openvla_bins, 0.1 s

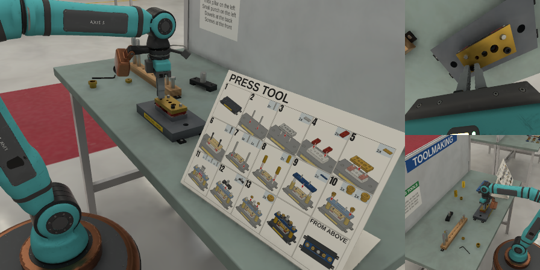R -136 -135 1203, -2 88 48, 31 46 -83, 10. Base. Camera 1418, 3 -88 -48

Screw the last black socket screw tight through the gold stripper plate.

128 128 128 127 163 148 0 128 128 128
